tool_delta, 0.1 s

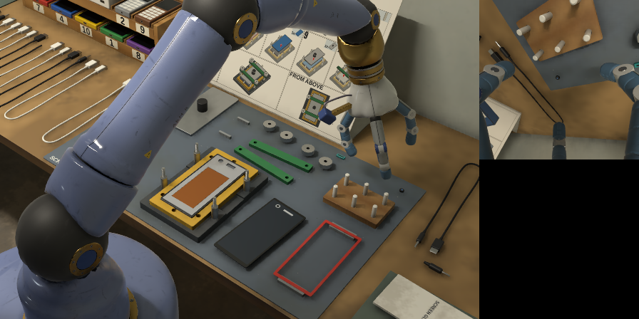R 270 779 936, 29 94 -18, 9 16 98, 107, tips 0 -64 147, 52 30 147, -52 30 147. Base. Camera 865, 1 65 76, 100 -2 0

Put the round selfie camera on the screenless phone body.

R497500503499503501482t500507500i490494500m510494500 B500500500
